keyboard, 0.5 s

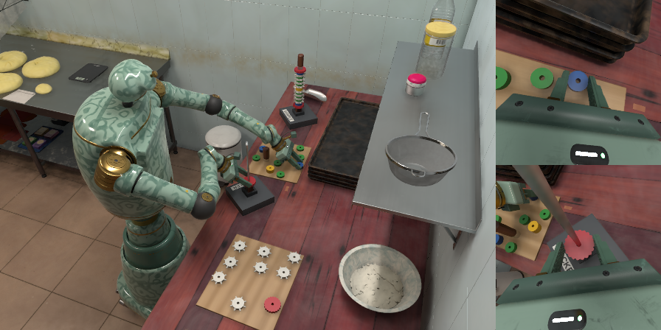R -52 1207 1281, 71 70 9, 12 1 -99, 54. L 184 1293 1464, 67 71 -19, -28 0 -96, 35. Base. Camera 2120, -3 66 75, 100 4 0

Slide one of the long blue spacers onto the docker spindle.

R> f13 x4 L> x4
